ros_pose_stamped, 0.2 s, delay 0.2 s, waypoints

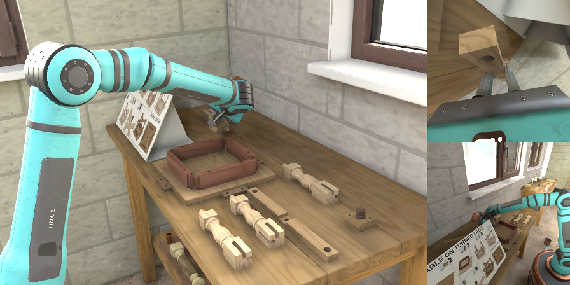R 663 557 99, -9 85 -52, -74 29 60, 27. Base. Camera 333 -767 570, 21 90 -39, 97 -25 -7
pose: {position: {x: 0.6625, y: 0.5570, z: 0.0987}, orientation: {x: -0.375, y: 0.788, z: 0.460, w: 0.163}}
gripper: {position: 0.0269}
base: {forward: 0.0000, left: 0.0000, turn_left: 0.000}

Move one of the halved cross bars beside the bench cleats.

pose: {position: {x: 0.6898, y: 0.4886, z: 0.1036}, orientation: {x: -0.221, y: 0.819, z: 0.521, w: 0.094}}
gripper: {position: 0.0161}
base: {forward: -0.0002, left: 0.0000, turn_left: 0.001}
